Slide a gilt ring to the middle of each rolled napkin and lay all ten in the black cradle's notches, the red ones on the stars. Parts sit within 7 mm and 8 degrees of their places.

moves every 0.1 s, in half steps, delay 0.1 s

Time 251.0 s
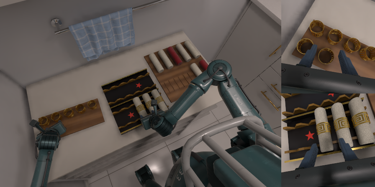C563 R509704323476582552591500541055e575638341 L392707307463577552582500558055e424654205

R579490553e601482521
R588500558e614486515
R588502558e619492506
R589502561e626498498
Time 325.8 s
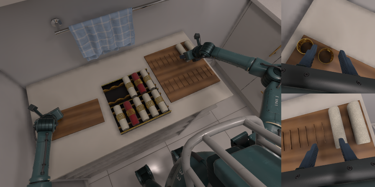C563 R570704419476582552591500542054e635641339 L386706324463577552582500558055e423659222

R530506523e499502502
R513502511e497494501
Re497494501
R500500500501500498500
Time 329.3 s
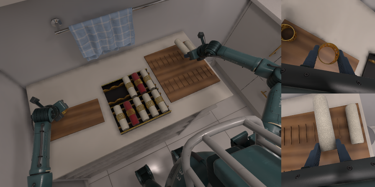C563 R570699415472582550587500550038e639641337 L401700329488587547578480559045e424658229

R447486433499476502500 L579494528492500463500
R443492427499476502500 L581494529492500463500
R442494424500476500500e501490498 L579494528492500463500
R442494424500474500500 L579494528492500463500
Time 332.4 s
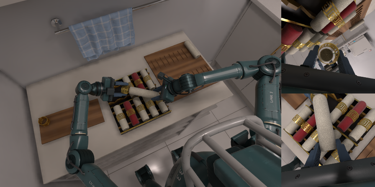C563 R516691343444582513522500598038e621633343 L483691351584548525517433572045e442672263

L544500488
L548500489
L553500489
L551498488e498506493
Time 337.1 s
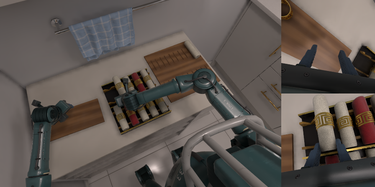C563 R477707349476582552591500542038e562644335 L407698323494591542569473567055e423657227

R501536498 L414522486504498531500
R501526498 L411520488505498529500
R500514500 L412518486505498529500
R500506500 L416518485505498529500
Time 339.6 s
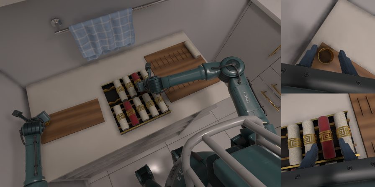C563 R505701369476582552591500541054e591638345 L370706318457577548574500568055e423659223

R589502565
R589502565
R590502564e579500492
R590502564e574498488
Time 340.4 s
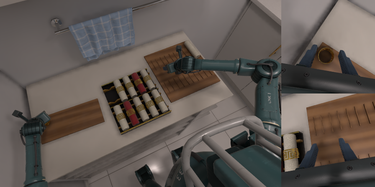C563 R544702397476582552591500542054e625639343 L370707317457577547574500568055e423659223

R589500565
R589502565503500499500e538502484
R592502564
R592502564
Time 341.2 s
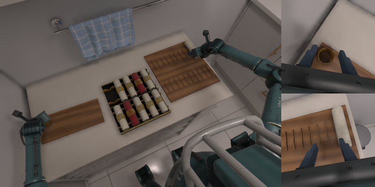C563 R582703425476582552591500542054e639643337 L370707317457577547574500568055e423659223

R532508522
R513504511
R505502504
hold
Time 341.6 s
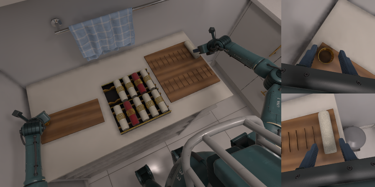C563 R590705431476582552591500542054e639645337 L370707317457577547574500568055e423659223

hold
R499506497 L500508500
R499516496 L500516500
R500530494 L500530500
R501540492 L502540501
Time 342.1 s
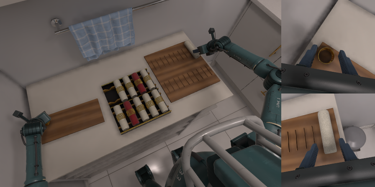C563 R590707430476582552591500542054e639645337 L370708317457577548574500568055e424659223

R503544492 L501542503
R502538494 L500538500
R501528496 L500526500
R501516498 L500518500
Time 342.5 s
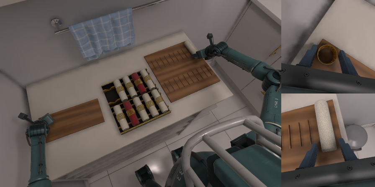C563 R590715429476582552591500542054e639648337 L370717318457577547574500568055e424662224

R501508498 L500508500
hold
hold
R500500500500500500473 L500500500500498500479
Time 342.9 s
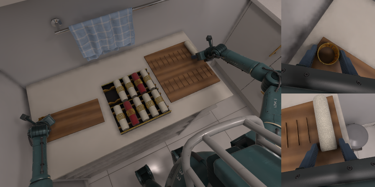C563 R590717428476582552591500542054e639649337 L370719318457577548574500568055e424663224

hold
hold
hold
hold
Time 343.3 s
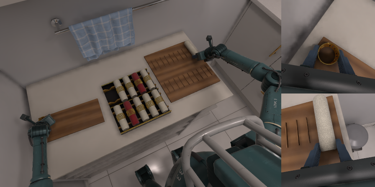C563 R591717428476582552591500542039e639649337 L370719318456577547573500568045e425663224

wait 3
R500494500 L500492500
R500486500 L502480501
R498472499e505480498 L506456502
R495460496500498500500 L513438505
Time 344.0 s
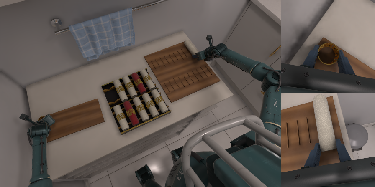C563 R590716428476582552591500542038e639649337 L370717318456577547573500568045e424663224

R491446490500496500500 L526430509498500495500
R485440482500492500500 L543436515498502489500
R475440474500490500500 L560454523497502480500
R468446465499488502500 L574476526495502471500
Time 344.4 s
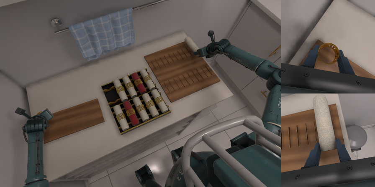C563 R588706426475582551589500545038e641644336 L376703320460579547573497568045e423658223

R457462453499484502500 L582490531495502466500
R449476442500480500500 L584494532496502464500
R439486432500478500500 L587496531494502462500
R436492429500478500500 L587496531494504462500
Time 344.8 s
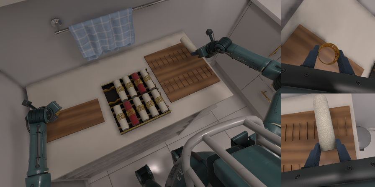C563 R580697416469582548584500555038e645641333 L393700326480587544572483567045e424658229

R437494427499478502500 L587496531494504462500e508498539
R435494426499478502500e497490501 L587494531494502462500
R435494426498478499500 L587494531494502464500
R435494426500478500500 L587494531494502464500
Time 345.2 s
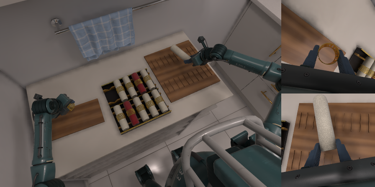C563 R566695401461582543574500568038e647640332 L412699332506591540566466567045e426657238

R437496427499478502500 L585494530494502464500
R437494427499478502500 L585492530496502463500
R437494427500478500500 L587492531496502463500
R435494426500478500500e478490514 L585492530494504464500
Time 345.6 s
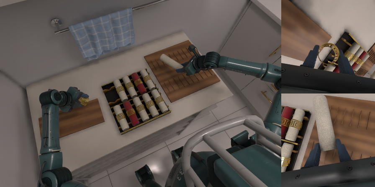C563 R552694385455582536562500579038e645639333 L430697339531588536556452568045e429660246

R437494427500478500500e471486515 L587490531494504464500
R437494427500476500500 L587490531494502462500
R437494427497478501500 L585490530494502462500
R437494427497478501500 L585488530496502463500e527514539
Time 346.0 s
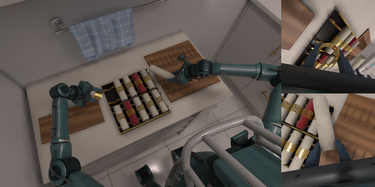C563 R539693369450582528547499588038e639637337 L449695345555577531542442569045e434663255

R437494425500478500500 L586488528496502464500e529516533
R439494426500478500500 L582490525496502464500e529520532
R444494431499480502500 L579490517495502466500e524522521
R449494440499482502500 L571492508495502471500
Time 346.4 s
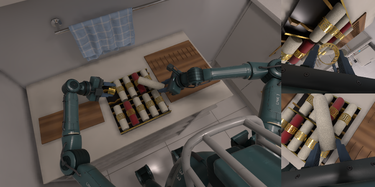C563 R525692353446582519533500595038e629635341 L467692351575561528527435571045e441667263

R463496455500486500500 L553494500497502480500
R478498473500490500500 L531496496498500487500
R489500488 L516498497
hold
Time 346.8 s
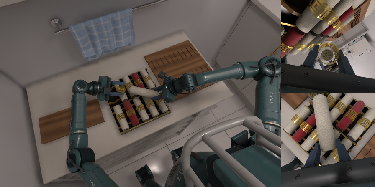C563 R517691343444582513522500598038e622635343 L479691352584548525517433573045e443672264

hold
hold
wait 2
R502498501
hold
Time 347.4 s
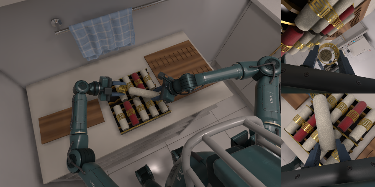C563 R516691343444582512522500598038e621635343 L480691352584548525516433573045e443672264

hold
R500500500
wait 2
L503500499
L507500498
L516500497
L525500496
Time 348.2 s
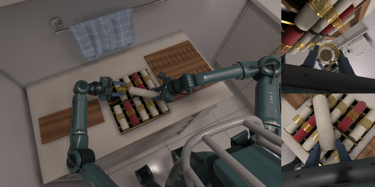C563 R517691343444582512522500598038e622635343 L480691352584548525516433573045e443672264

L532500494
L534498493
L541498491
L546500489
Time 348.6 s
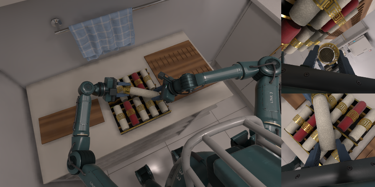C563 R517691343444582512522500598038e622635343 L487691351584548525516433573045e443674262

L551500488
L553500489
L553500489e499504496
L548500489
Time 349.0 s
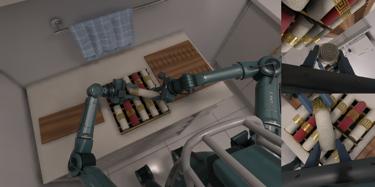C563 R517691343444582512522500598038e622635343 L497691348584548525516433573045e443677261

L534498493
L521500495
L510498497
L504500499500500500517
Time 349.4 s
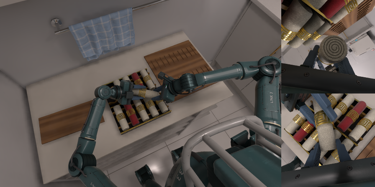C563 R517691343444582512522500598038e621635343 L505691346584548525516433573045e443678260

hold
hold
hold
hold
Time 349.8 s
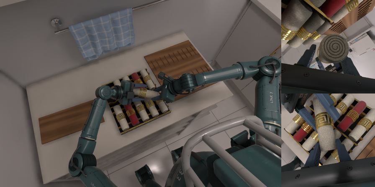C563 R517691343444582512522500598038e621635343 L506691346584548525516433573062e444678260

hold
L491494497
L481488493501500503500
R494500500500504500500 L461480490502500505500
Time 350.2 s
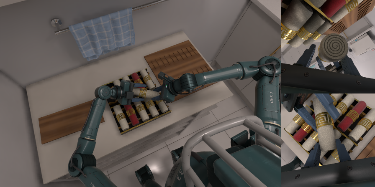C563 R517691343444582512522500598038e621635343 L505690346584548525516433573062e443678260

R485502501500508500500 L445476489502500507528
R468506501500516500500e457494508 L431478492505500510500
R453508500499522502500e437496510 L427484497507502517500
R442510501502528501500e425498509 L423494507507502524500
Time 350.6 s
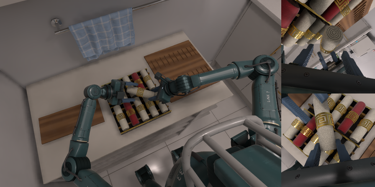C563 R512692343446582517530500595038e617634344 L492686344581553527521432571076e439674257

R436514501500532500500e411504507 L421502513508502526500
R432514501500534500500e410504502 L420506516509502529500
R434510502501534503500 L419506518511502529500
R436512501502534501500 L421506519511502529500
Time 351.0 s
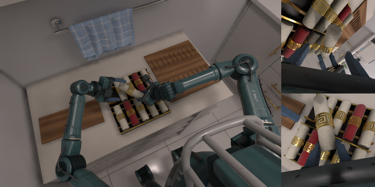C563 R498695343451582530552500585038e598634346 L475686347569566530535433566090e437667257

R434512500500534500500 L422504517510502531500
R432512501500534500500 L420504516510502531500
R434512502502534501500 L419504518509500529500
R434512500501534503500 L419506518509500529500
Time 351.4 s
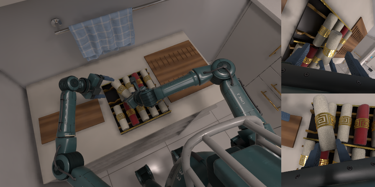C563 R483697343461582541572500569038e578637342 L458687351554577534551438560090e436662259

R434514500501534503500e412512456 L421504519511502529500e498470506
R434518500500530500500 L426502516509502529500e499472504
R438520501502528501500 L431502514508500526500
R453516500502520501500 L452504511507500517500
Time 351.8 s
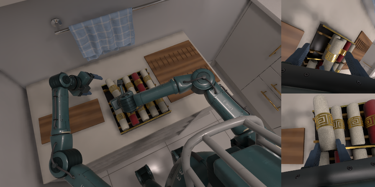C563 R469701343472582550587500549038e559641333 L441688355537584539564446555090e436656261

R470510500502512501500 L472500507505500510500
R487504500 L488498504
hold
hold
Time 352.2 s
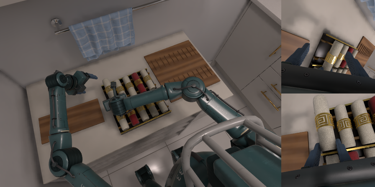C563 R464703343476582552591500542038e550644326 L435688356532585542567449554090e436655262

R500500500
R500502500
R500508500
R500516500
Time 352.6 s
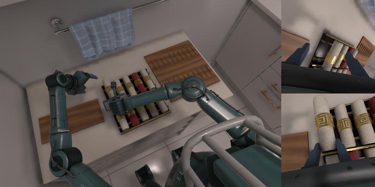C563 R464704343476582552591500542038e550644326 L435688356532585542567449554090e436655262

R501530498
R501540498
R501540498500502500500
R500534500
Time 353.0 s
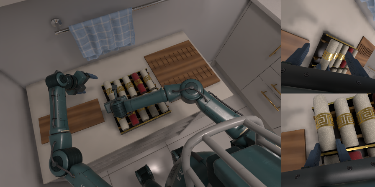C563 R464711343476582552591500542038e549647326 L436688356532585542567449554090e436655262

R500526500
R500516500
hold
R502502501500500500510
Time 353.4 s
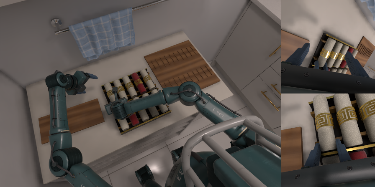C563 R464715343476582553591500541038e549651325 L435688356532585542567449554090e436655262

R502502501
hold
hold
hold
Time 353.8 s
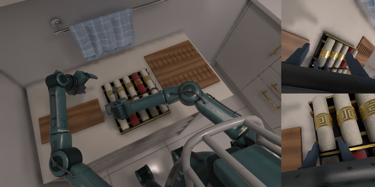C563 R464715343476582553591500541048e549651325 L436688356532585542567449554090e436655262

hold
R500492500
R500480500
R500460500
R504444501500500500540
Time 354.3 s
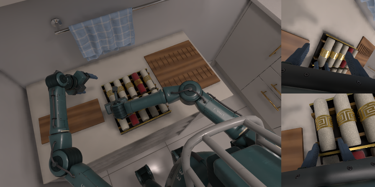C563 R464713343476582553591500541048e549650325 L436688356532585542567449554090e436655262

R518436509500500500540
R539440516500500500537
R565454527 L500500500499500502500
R585470534
